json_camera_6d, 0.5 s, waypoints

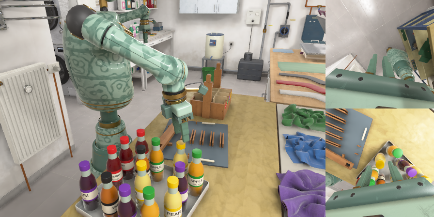R 59 79 733, 18 87 46, 37 38 -85, 47. L -131 -513 1776, 2 91 42, 42 37 -83, 16. Base. Camera 1440, -2 -91 -42
{"right": {"position": [0.059, 0.079, 0.733], "rotation": [0.911, -0.322, 0.257, 0.372, 0.378, -0.848], "gripper": 0.047}, "left": {"position": [-0.131, -0.513, 1.776], "rotation": [0.908, -0.192, 0.372, 0.418, 0.375, -0.827], "gripper": 0.016}, "base": [0.000, 0.000, 0.000]}

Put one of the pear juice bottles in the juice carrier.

{"right": {"position": [0.060, 0.117, 0.750], "rotation": [0.911, -0.321, 0.259, 0.374, 0.377, -0.847], "gripper": 0.047}, "left": {"position": [-0.131, -0.513, 1.776], "rotation": [0.908, -0.193, 0.372, 0.419, 0.373, -0.828], "gripper": 0.016}, "base": [0.000, 0.000, 0.000]}
